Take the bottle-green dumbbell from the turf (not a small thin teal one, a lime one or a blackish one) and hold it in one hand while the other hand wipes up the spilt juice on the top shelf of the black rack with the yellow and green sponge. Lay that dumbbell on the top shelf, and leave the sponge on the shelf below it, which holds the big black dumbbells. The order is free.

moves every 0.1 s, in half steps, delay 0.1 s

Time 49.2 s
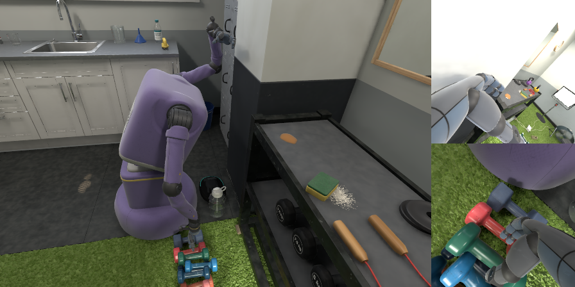C534 R476816436511570430484571569061t517502606i526578607m507578607e454699443 L513564572480529406402493519083t517511604i526408607m507408607e502617652

R510518473
R508518476
R505520476
R503520480502498501500
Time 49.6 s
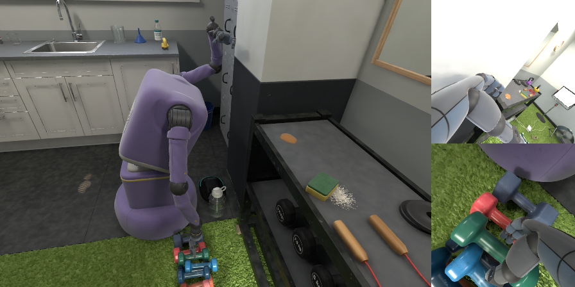C534 R478821430510570429484572568061t517502606i526578607m507578607e461702448 L513564572480529406402493519083t517511604i526408607m507408607e502617652

R501516481
R506508482498500499500
R506500489
hold
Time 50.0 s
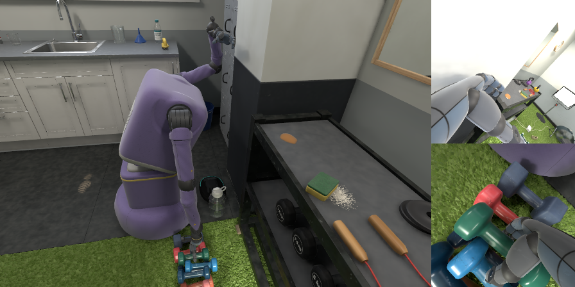C534 R478824427511570429484572568061t517502606i526578607m507578607e469706458 L513564572480529406402493519083t517511604i526408607m507408607e502617652

hold
hold
hold
Rt500505500i500495500m500495500
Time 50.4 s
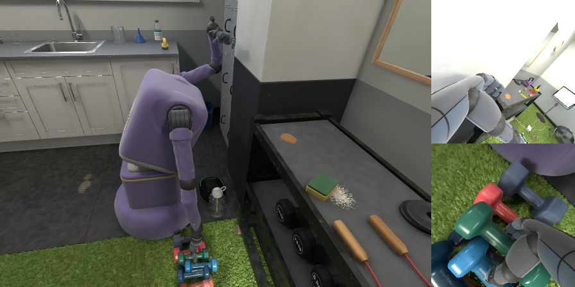C534 R478824427510570429484572568061t517502606i526578607m507578607e471707460 L513564572480529406402493519083t517511604i526408607m507408607e502617652

hold
Rt500505500
Rt500505500i500495500m500495500
Rt500504500i500495500m500495500
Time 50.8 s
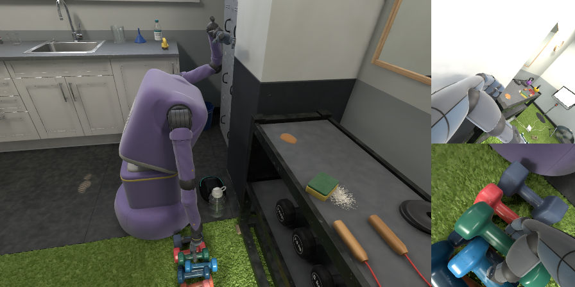C534 R478824427510570429484572568052t517506606i526574607m507574607e471707460 L513564572480529406402493519083t517511604i526408607m507408607e502617652

Rt500504500i500499500m500500499
Rt500504500i500501500m500501500
Rt500504500
Rt500504500
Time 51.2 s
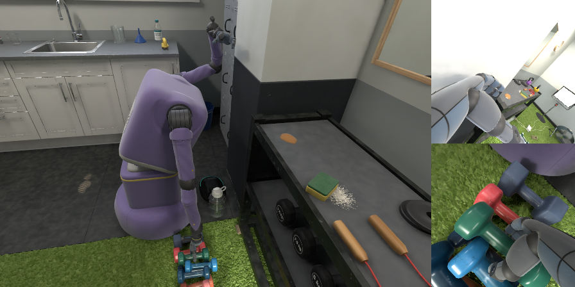C534 R478824427510570429484572568047t517511606i526574607m507574607e471707460 L513564572480529406402493519083t517511604i526408607m507408607e502617652

Rt500504500
Rt500504500
hold
Rt500499500i500499500
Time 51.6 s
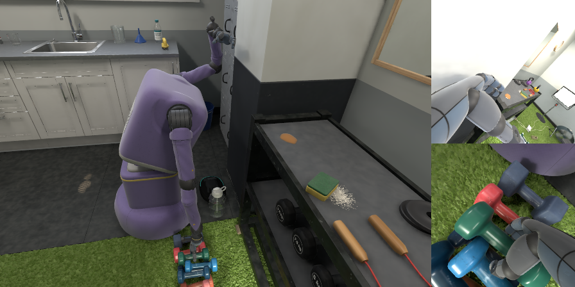C534 R478824427510570429484572568044t517515606i526574607m507574607e471707460 L513564572480529406402493519083t517511604i526408607m507408607e502617652

Rt500508499i500492499m500496500
Rt501520495i500484497m500491499
Rt503531489i500476493m500487497
hold
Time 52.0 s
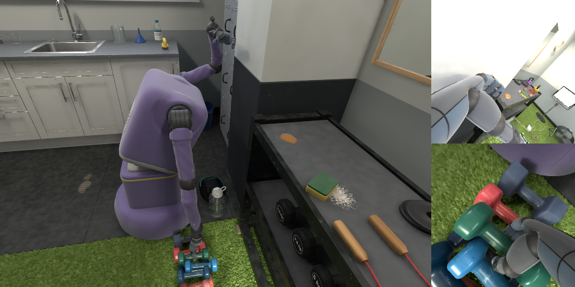C534 R478824427510570429484571568029t517526604i526571607m507571607e470707460 L513564572480529406402493519083t517511604i526408607m507408607e502617652

Rt502521491i500474492m500485497
R502492497t502519492i500474492m500484497
R502488497e484490461
R500478497e469478430
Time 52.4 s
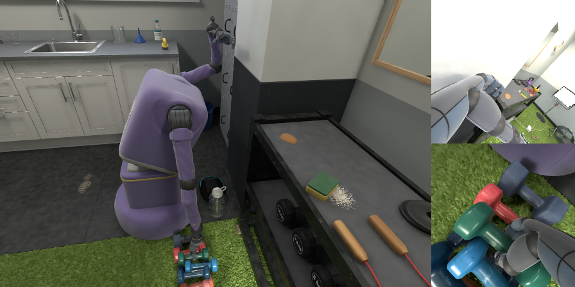C534 R478824427510570429484572568023t518531603i526570607m507570607e471707460 L513564572480529407402493519083t517511604i526408607m507408607e502617652

R494470498t502520491m500485497e469472427
R494466501e474472438
R497458508e469468437
R498460506e473470445
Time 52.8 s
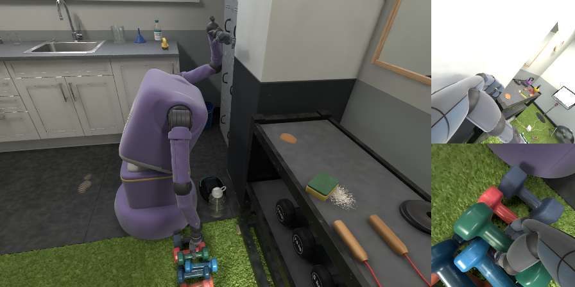C534 R478820426511569428484572567024t518531603i526570607m507570607e465702448 L513564572480529407402493519083t517511604i526408607m507408607e502617652

R499470502
hold
hold
hold
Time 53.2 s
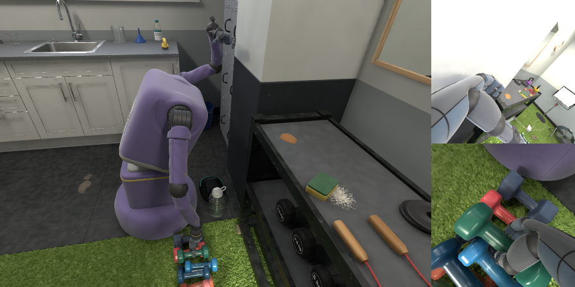C534 R478816426511569428484572567023t518531603i526570607m507570607e461699441 L513564572480529407402493519083t517511604i526408607m507408607e502617652

R499490504
R499486504 L495492504
R502474504e500482493 L492480501500500497500e493490500
R503462502e501468496 L490468500e486476499
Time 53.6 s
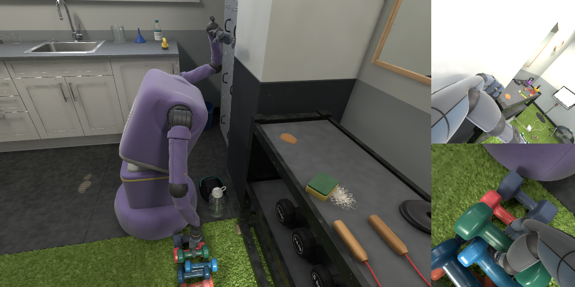C534 R478816427511569428484572567023t518532603i526570607m507570607e461699441 L513563572480529407402493519083t517511604i526408607m507408607e502616652

R503450502501500498500e496458495 L489458502e482468497
R499442504e491452488 L495452504e482462494
R500436503e490446483 L496446502e482456491
R502438501e493448485 L496446502e482458491
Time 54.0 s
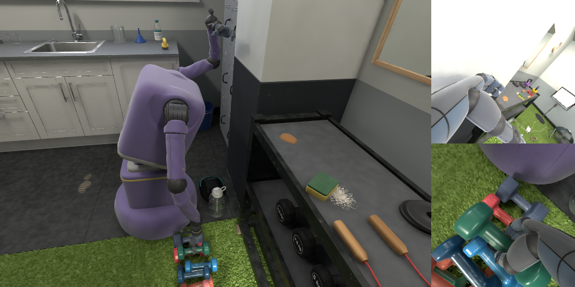C534 R479807427511569428484572567023t518532603i526570607m507570607e460691440 L512554571480529407402494519083t517511604i526408607m507408607e498608651

R500446503e495454494 L496452502e483462493
R499448502e494456495 L496458502e485466494
R500448503e495456494 L498458503e485466494
R500448503e494456495 L495458504e485466494
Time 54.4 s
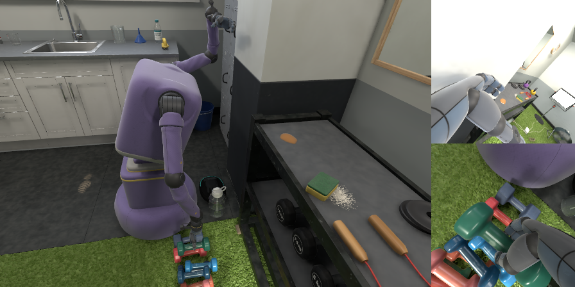C534 R480797427511569429484572567023t518532603i526570607m507570607e458681440 L511544571480529407402494519083t517511604i526408607m507408607e494599649

R499448502e495456496 L498458503e485466494
R499448504e494456498 L498456503e485464494
R498448503e492456497 L498456503e486464492
R498448503e492458497 L498456503e486464492
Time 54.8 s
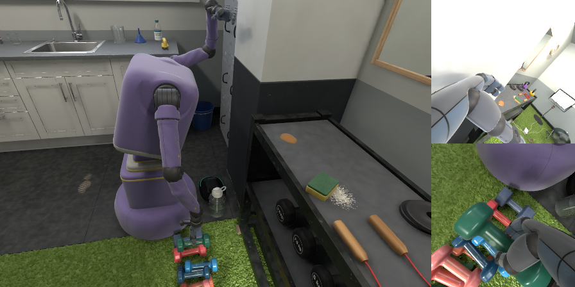C534 R480788426511569429484572567023t518532603i526570607m507570607e457673440 L512535571480529407402494519083t517511604i526408607m507408607e490590648

R498450503e494458501 L499460504e486466492
R498450503e496458502 L499460504e486466492
R500450503e494458501 L499458504e486464492
R499448502502500501500e494458498 L499460502e487464490
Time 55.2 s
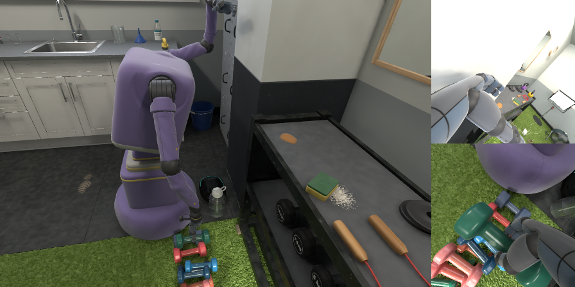C534 R479779427511569429484572567023t518532603i526570607m507570607e456664441 L512526571480529406402494519083t517511604i526408607m507408607e487582647

R496452502e494460505 L500462503e490468490
R496460502e497466520 L502470504e489474492
R498470503502500501500e500478520 L501482506e492486494
R499482504 L501494506499500502500
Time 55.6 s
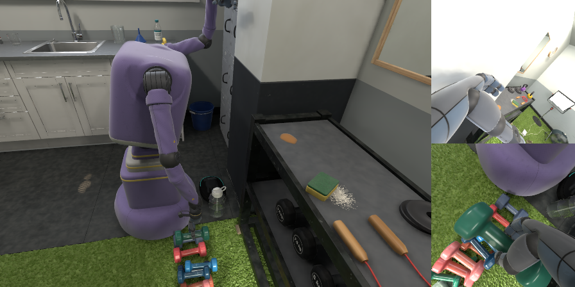C534 R478772426511569429484572568023t518532603i526570607m507570607e455657445 L513519571480529407402494519083t517511604i526408607m507408607e484575645

L500498503
R499490502502500501500
hold
hold
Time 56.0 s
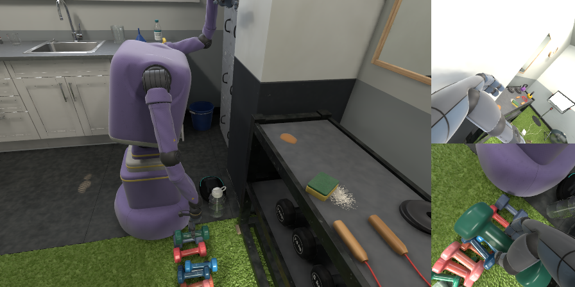C534 R478772426511570429484572568023t518532603i526570607m507570607e455656446 L514519571480529406402493519083t517511604i526408607m507408607e484575645

R507476510502508501500 L497520498494496501500t500494501i500507500m500507500
R514460518504518501500 L500546490489494504500t500489501i500512500m500512500
R524440525507528500500 L503574485481490509500t500488501i500512500m500512500
R526426532507534500500 L503592482476488509500t500487500i500512500m500512500
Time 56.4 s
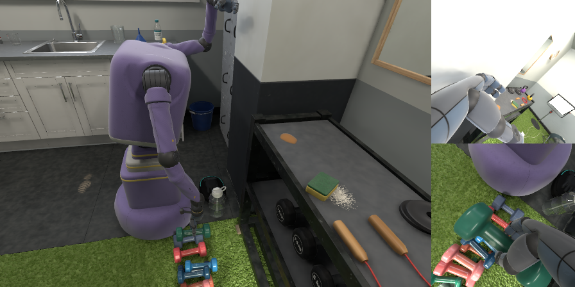C534 R480767429504571430489570570024t518532603i526570607m507570607e454654443 L514526570482523404402492516072t517504606i526416607m507416607e484580646

R533416539508536499500 L503604482473488510500t500497500i500501500m500501500
R534408548510538500500 L503606482472488511500t500489500i500507500m500504500
R535406551508538499500 L502608484473488513500t500496500m500505500
R536408556510538497500 L500610487473490513500t500496500i500505500m500505500
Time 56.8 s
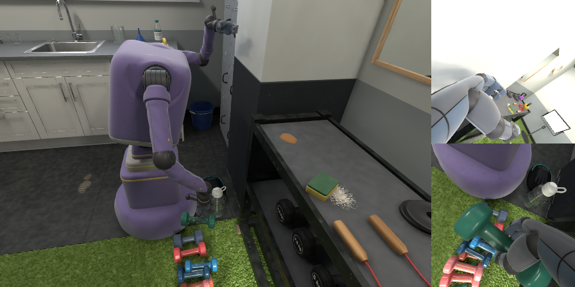C534 R487751437486574435509567574024t518531603i526570607m507570607e452647431 L516549565490502400401486509055t517494606i526423607m507423607e480604649

R536410559510536497500 L499610492470490513500t500497500m500501500
R535410561510536497500 L499608492470490513500t501484498i500510498m500505499
R536412562508534496500 L498610493470490513500t499500500i500501500m500501500
R535412563508534496500 L496612495470492513500t500503500
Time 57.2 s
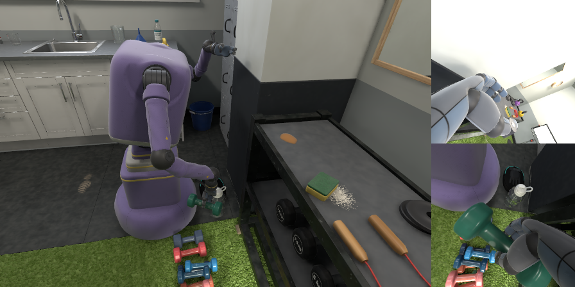C534 R494734449471578445530562572024t518531603i526570607m507570607e452642425 L516572563499480402403478506040t517485605i526429606m507429606e467630647

R533414567508532496500 L494612498472492514500
R532416568508532493500 L493610500471492516500i500499500m500499500
R533416569508532493500 L494610501469494515500
R532416571508532493500 L493610502469494515500
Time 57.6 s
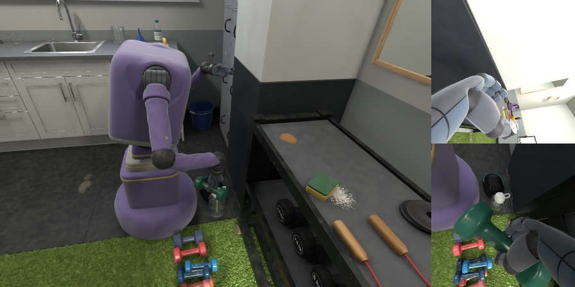C534 R500719462462581456549558565024t518531603i526570607m507570607e453641424 L516596562508460409405469506047t517491606i526428607m507428607e445651639

R530418574508530493500 L491612506471492516500
R529420576508530493500 L488608503471494516500
R529422576506530492500 L488606503469494515500
R526422579506530492500 L488610509470490517500e516460566
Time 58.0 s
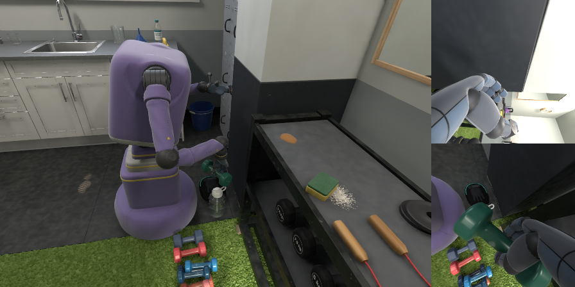C534 R506704477457585469565553554024t518531603i526570607m507570607e456644428 L514620563517442421409460510048t517491606i526428607m507428607e427656639

R523424579506530492500 L488610516470490517500e513476532
R522426581506530489500 L482606511469492515500e508496503
R521428583506532489500 L478604509471492516500
R519432586504532491500 L478604509470492517500
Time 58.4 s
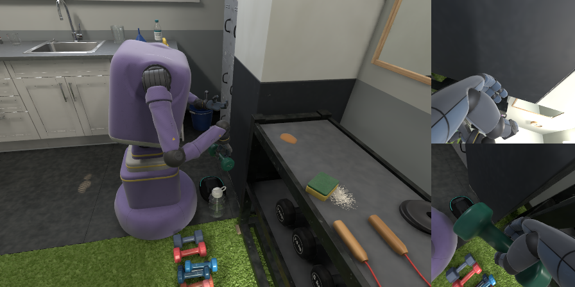C534 R511691494456588481579548539024t518531603i526569607m507570607e461649438 L512644565530429437414451514048t517491606i526428606m507428606e429650648

R515434588503532490500 L476604509470492517500
R512436591504532488500 L474604508470490517500
R510442592504532488500 L470602507471488519500
R507448592502532487500 L468600506471488519500
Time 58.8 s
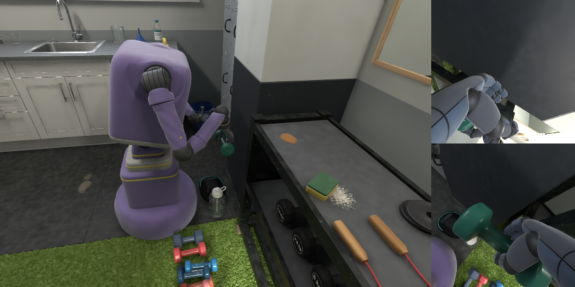C534 R514680513459591493589542519024t518530603i526569607m507569607e467655453 L507667568544422456420444520048t517491606i526428606m507428606e427655641

R500456597502534487500 L468594506473488517500
R496462599502534487500e531500583 L468582506477490515500
R490472597500534487500e546486566 L475560504483492513500
R484482595498534486500e556474559 L482540501488494509500
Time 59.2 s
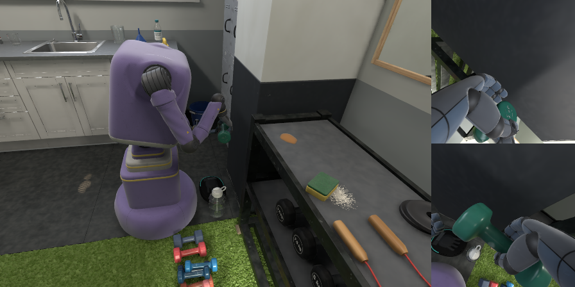C534 R514674534465594503594535495024t518530604i526569607m507569607e473657472 L501687570556421475425439525048t517491606i526428606m507428606e424660630

R480492592498534486500e565462550 L490518500494496505500
R479500579498530486500e568456545
R484500555500524490500e551464538
R488498536500516493500e530476530
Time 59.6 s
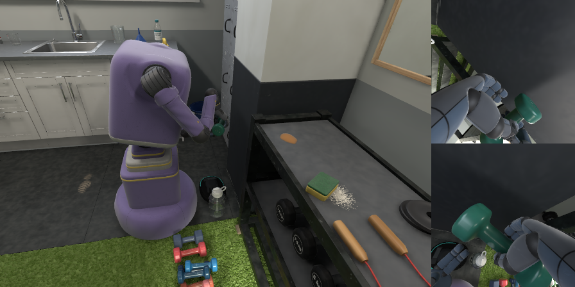C534 R510677553474596507593526473024t518529604i526568607m507568607e485651484 L499691570559422479427437526048t517491606i526428606m507428606e423661626

R494490518501508496500e514484518
Re505492506
R501484498
hold
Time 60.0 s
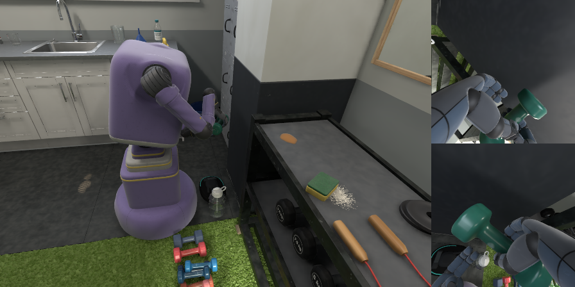C534 R509678557476597508591525468024t518529604i526568607m507568607e489648488 L499691570559422479427437526048t517491606i526428606m507428606e423661626

hold
hold
L498494499
hold
